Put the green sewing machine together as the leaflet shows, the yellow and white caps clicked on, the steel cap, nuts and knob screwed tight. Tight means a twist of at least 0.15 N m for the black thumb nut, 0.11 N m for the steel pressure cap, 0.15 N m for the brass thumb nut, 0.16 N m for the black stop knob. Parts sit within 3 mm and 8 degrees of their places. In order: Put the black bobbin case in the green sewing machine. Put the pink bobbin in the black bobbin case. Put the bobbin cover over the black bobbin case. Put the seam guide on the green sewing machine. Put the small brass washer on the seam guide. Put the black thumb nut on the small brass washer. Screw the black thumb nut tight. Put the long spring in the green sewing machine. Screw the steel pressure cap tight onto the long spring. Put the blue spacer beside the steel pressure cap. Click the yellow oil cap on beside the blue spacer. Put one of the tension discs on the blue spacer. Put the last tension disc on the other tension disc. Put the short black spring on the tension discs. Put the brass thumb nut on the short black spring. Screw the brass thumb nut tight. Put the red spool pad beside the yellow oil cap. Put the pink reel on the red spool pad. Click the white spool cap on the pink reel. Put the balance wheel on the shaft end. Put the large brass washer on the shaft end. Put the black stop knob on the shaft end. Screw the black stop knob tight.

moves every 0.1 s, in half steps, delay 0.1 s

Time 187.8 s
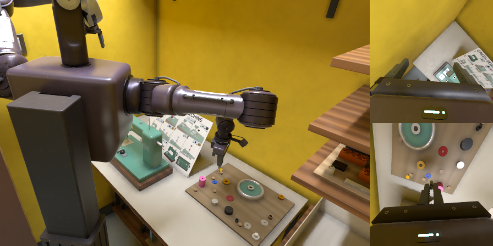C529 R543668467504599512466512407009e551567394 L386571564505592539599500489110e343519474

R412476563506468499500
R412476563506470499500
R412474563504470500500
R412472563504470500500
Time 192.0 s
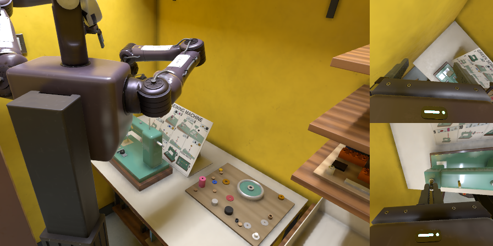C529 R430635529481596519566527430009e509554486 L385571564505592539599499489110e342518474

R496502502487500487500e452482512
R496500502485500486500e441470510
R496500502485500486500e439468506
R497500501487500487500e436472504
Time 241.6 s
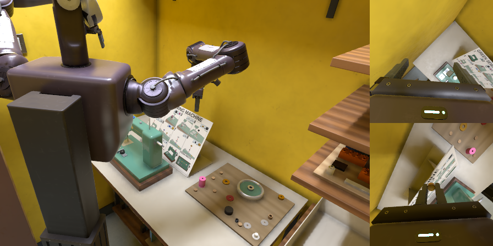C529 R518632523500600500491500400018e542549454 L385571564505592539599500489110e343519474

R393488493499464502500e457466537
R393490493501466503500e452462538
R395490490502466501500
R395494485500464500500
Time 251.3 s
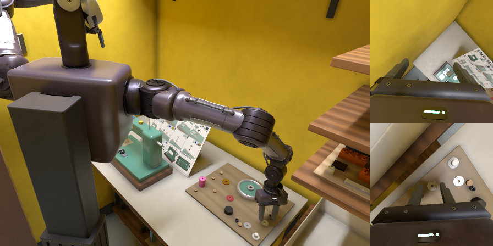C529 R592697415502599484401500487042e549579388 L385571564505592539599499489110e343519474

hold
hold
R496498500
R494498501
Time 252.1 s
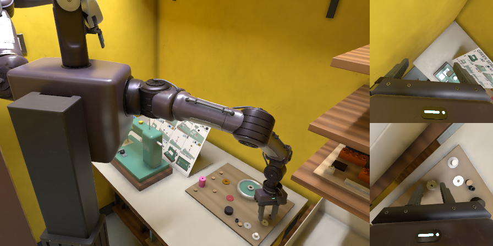C529 R592697415502599484401500487042e549579388 L386571564505592539599500489110e343519474

R499524497e512498529
R498526499e517490540
R497524498e514490537
R497514498
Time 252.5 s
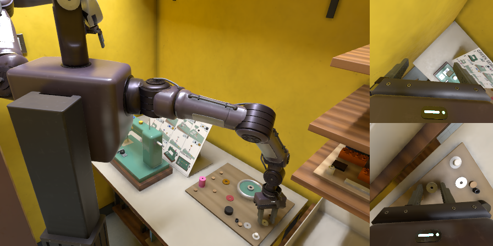C529 R592702415502599484401500487042e551578393 L386571564505592539599500489110e343519474

hold
hold
hold
R498498499500502500460
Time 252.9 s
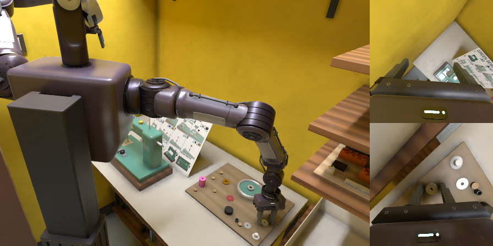C529 R592703415502599484401500487042e552578395 L386571564505592539599500489110e343519474

R498498499500502500460
R498498499500500500460
hold
R498498496500500500469
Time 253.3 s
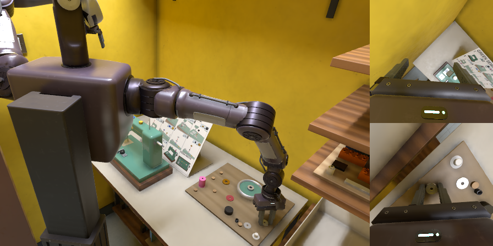C529 R592704415502599484401500487027e552578396 L386571564505592538599500489110e343519474

hold
R498496499
R498484499
R496466500500498500500e495482485
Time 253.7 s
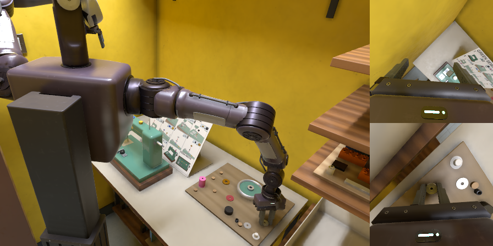C529 R592703415502599484401500487027e552578396 L386571564505592539599500489110e343519474

R486444507500496500500
R473430521500490500500
R453440541500480500500
R433458560500472500500
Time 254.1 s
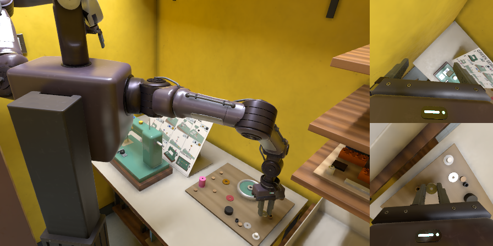C529 R588691418503599485402500482027e549573389 L386571564505592539599500489110e342519474

R423474569500468500500e500500500
R419484572500468500500e505508510
R419486572500468500500e511506524
R422486571502466501500e516508534
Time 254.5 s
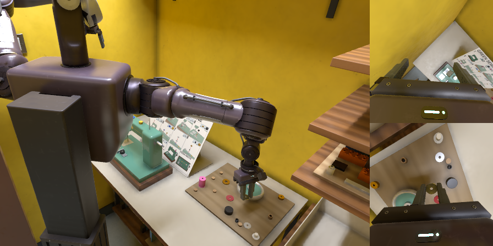C529 R571686434507599486409501458027e549572387 L386571564504592538599500489110e343519474

R420486570501466503500e517512540
R419484572500466500500
R419484572500466500500
R419484572500468500500
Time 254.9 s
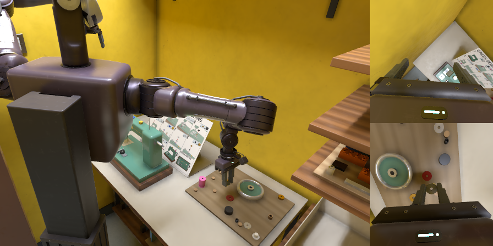C529 R554683450510599488423500436027e552574395 L386571564505592539599500489110e343519474

R422482571500468500500
R422482571500466500500
R420478573500466500500
R422476574500466500500
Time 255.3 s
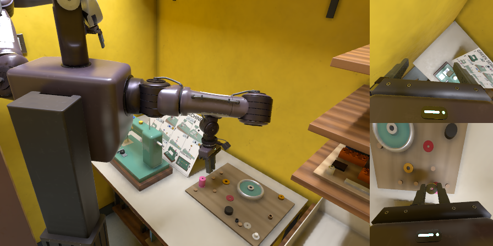C529 R536679467513599491442500418027e556576412 L386571564504592539599500489110e343519474

R425472573500466500500e496506602
R426468571500466500500e490498601
R428462572500464500500e482488602
R428460572499464502500e472474603 Le504502505
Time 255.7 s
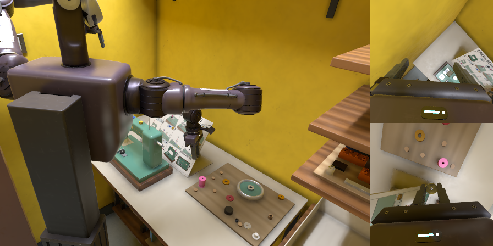C529 R520673483515599495466500406027e555578433 L386571564505592539599500489110e343519474

R432454573502466501500e464458598
R435450572502466501500e456442591
R431446567500464500500e447432587
R428444561500464500500e439428577
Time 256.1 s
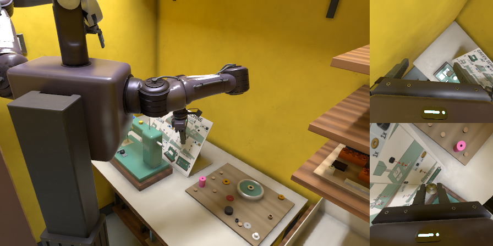C529 R505663500515599499492500400027e547569454 L386571564505592539599500489110e342519474

R422444552500464500500e431422567
R417446544500464500500e429438559
R413448537502464501500e428446549
R407452531502464501500e425448543
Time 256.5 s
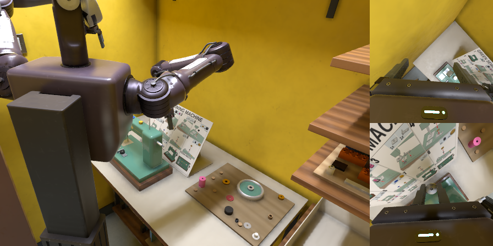C529 R488651511516599503520500402027e533553469 L385571564505592539599500489110e343519474

R404454524500464500500e425460540
R403454519500464500500e430472536
R400456512500466500500e423464527
R399460509502466501500e417456518
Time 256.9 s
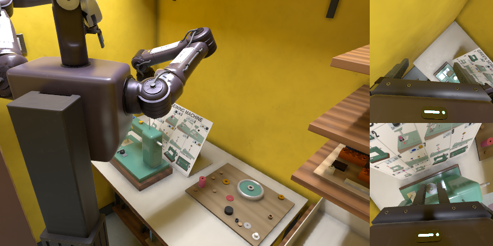C529 R463640517514599508549500413027e513541479 L385571564505592539599499489110e343519474

R404462505502468501500e422466514
R414466504499472502500
R437480502499478502500
R462492500500486500500
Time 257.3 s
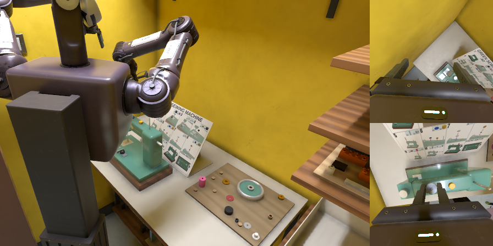C529 R445633518512599511567500426027e498535481 L385571564505592539599499489110e342519474

R484502499
R498506499
R504506498
hold
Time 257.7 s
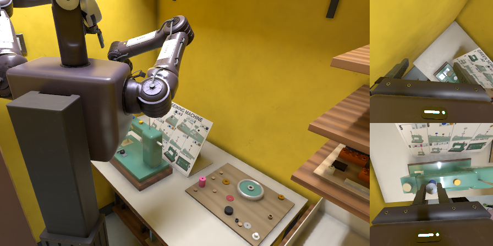C529 R442634519512599511569500427027e496536482 L385571564505592538599499489110e343519474

hold
hold
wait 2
R505498496
hold
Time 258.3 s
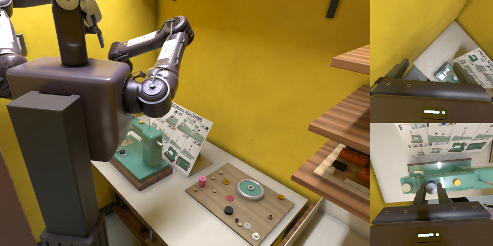C529 R442634519512599511569500427027e496536482 L385571564505592539599499489110e342519474

hold
hold
R499506497
R499512497
R500512496
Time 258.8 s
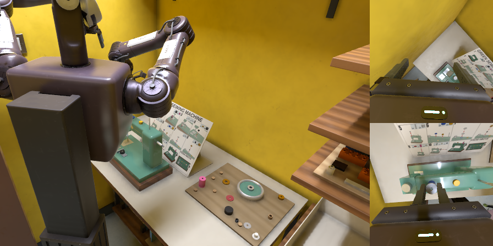C529 R443634518512599511569500427027e497536482 L385571564505592539599499489110e342519474

R502512497
R502518497
R501526498
R501528498
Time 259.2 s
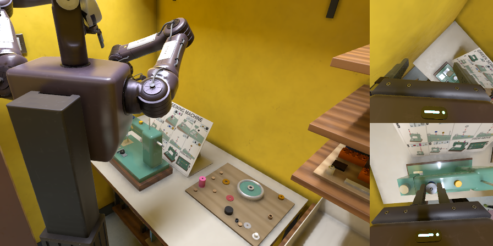C529 R443638518512599511569500427027e496538483 L385571564505592539599499489110e342519474

R501528498
R502516497
hold
hold
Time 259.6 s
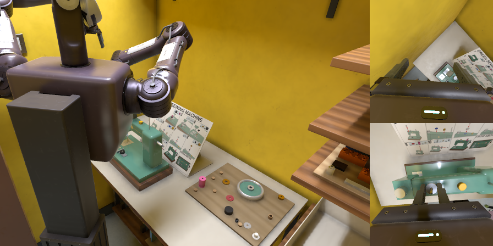C529 R443644518512599511568500427027e495541485 L385571564505592538599499489110e342519474

hold
R501498498500500500515
hold
hold
hold
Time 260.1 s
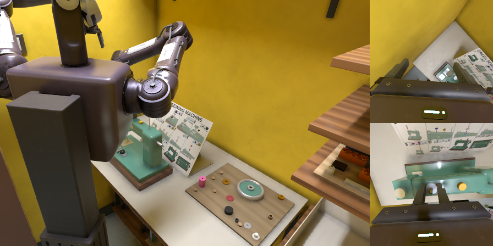C529 R443644518512599511569500427027e495541485 L385571564505592539599499489110e342519474

hold
hold
R500496496
R500484496
R501468498
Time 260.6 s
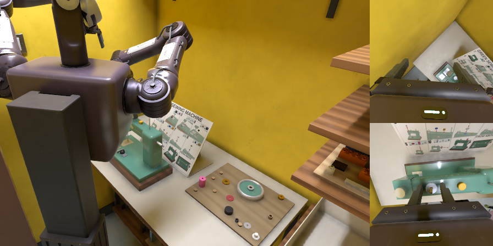C529 R442643518512599511569500427042e495541485 L385571564505592539599499489110e342519474

R504452498
R508444495
R529458488
R553482480500502500500
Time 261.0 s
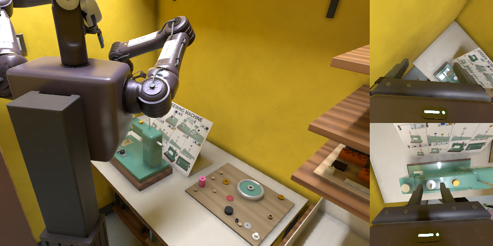C529 R445632517512599511569500427042e499535481 L385571564505592539599499489110e342519474

R579504472500504500500
R597518467500506500500
R602524463500508500500e579510462
R599528461501510498500
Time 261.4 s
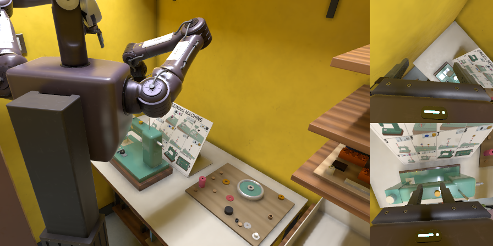C529 R462635512512599511566500425042e512536476 L385571564505592538599499489110e343519474

R593534458501512498500
R592538457501516498500
R588542454501518498500
R585546452501518498500
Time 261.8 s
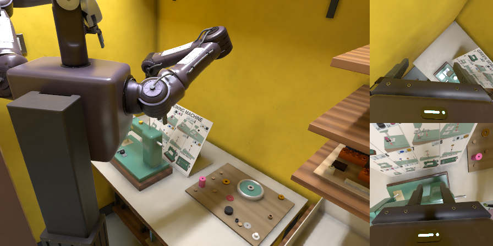C529 R485644502514599510556500417042e533542463 L385571564505592539599499489110e342519474

R582552450501522498500e552536455
R576556449499526497500e551548457
R568562446499528497500e551568457
R563566443502530497500e548578450
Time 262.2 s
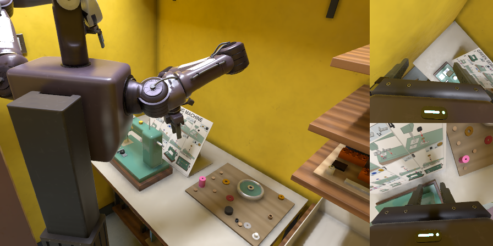C529 R502657491517598507540500408042e546554452 L385571564505592539599499489110e343519474

R562564440502534497500e542576441
R563562436500536496500e539576428
R563556431500536496500e532574416
R562550428500536496500e523560405
